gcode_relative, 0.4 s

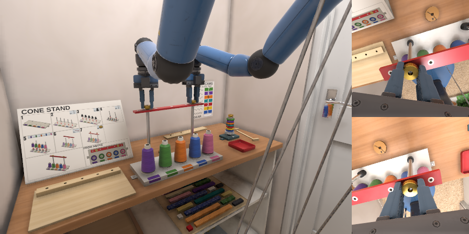R 594 -115 276, -1 0 -100, -9 -100 0, 28. L 593 119 276, 0 0 -100, -46 -89 0, 26. Base. Camera -116 417 424, 82 -51 -25, -53 -85 0

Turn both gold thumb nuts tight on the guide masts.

T1 G91 G1 X0.1 Y0.1 Z0.5 A-0.4 B-0.3 C-47.1 S0.0
T2 G91 G1 X0.3 Y0.0 Z0.0 A0.0 B-0.1 C-47.1 S0.1
